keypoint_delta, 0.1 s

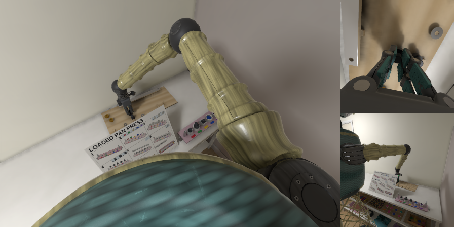R -294 806 604, 0 100 0, 52 0 -86, 14. Base. Head -20 54. Camera 854, 0 81 58, 100 0 0

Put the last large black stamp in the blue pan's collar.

R502477500503501496498501505 B500500500 E500500
